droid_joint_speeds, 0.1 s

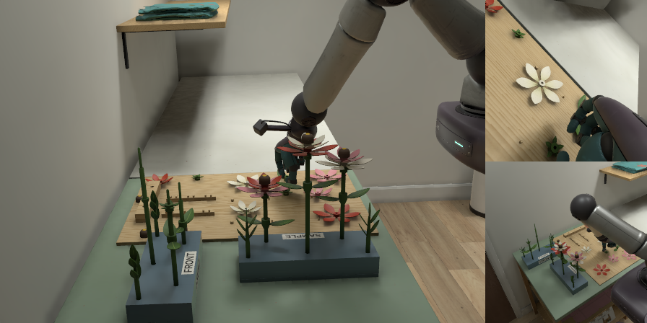R joints -31 61 -45 114 11 9 72, 471 -149 41, 0 0 -100, 24 -97 0, 14, tips 17 26 107, 17 68 107, 6 43 74, -10 41 66, -21 39 60. Torso joints 711. Base. Camera 572 1075 532, 0 -94 -33, -100 1 -4

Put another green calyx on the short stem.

[0.03, 0.10, 0.06, -0.03, 0.03, -0.06, 0.03, 0.85, 0.000, 0.000, 0.000, 0.000, 0.000, 0.000, 0.000, 0.000, 0.000, 0.000, 0.000, 0.000, 0.000, 0.000, 0.000, -0.001, 0.000, 0.000, 0.00]
